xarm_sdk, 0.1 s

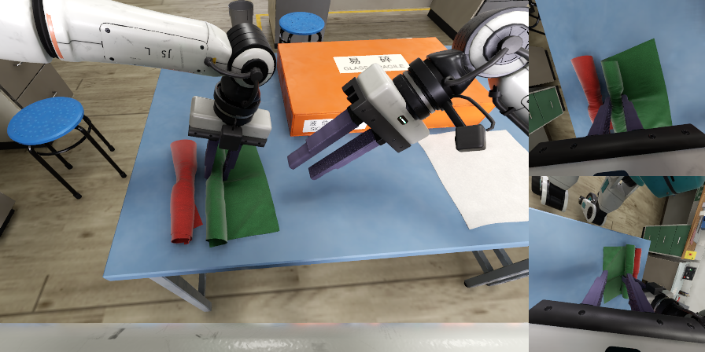R 391 -70 134, -6 67 -74, -6 74 67, 43. L 446 100 38, -3 31 -95, 8 -95 -31, 25. Base. Head 0 55. Camera 142 0 458, 57 0 -82, 0 -100 0
right.set_servo_cartesian([391.0, -69.8, 134.0, 138.1, -0.1, -175.2])
right.set_gripper_position(283)
left.set_servo_cartesian([446.5, 100.1, 38.4, -162.0, 0.2, 5.1])
left.set_gripper_position(164)
base.move(0.0, 0.0, 0.0)
head.move(0.0, 55.0)

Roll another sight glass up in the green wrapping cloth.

right.set_servo_cartesian([390.3, -70.4, 133.6, 139.5, 0.1, -175.2])
left.set_servo_cartesian([446.5, 102.0, 32.3, -161.5, 0.2, 5.1])
left.set_gripper_position(113)
